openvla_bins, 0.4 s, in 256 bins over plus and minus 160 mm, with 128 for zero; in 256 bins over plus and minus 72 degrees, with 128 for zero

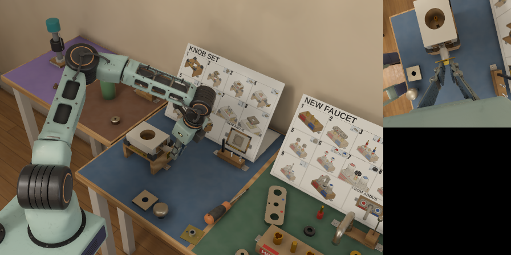R -49 81 1502, -29 56 78, 61 -51 60, 15. Base. Camera 1963, 1 -75 -66

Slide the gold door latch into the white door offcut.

123 126 130 128 128 128 0 128 128 128
